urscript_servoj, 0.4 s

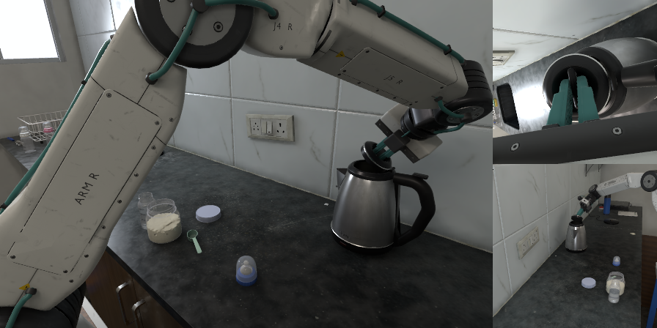R joints 30 30 81 49 71 -39, 908 -232 244, 42 58 -69, 2 -77 -64, 8. Camera 241 -424 472, 68 63 -37, 67 -74 -3
servoj([0.5210, 0.5207, 1.4119, 0.8567, 1.2464, -0.6826])
rq_move(236)

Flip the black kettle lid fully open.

servoj([0.5862, 0.6188, 1.3447, 1.0696, 1.4565, -0.6562])
rq_move(255)
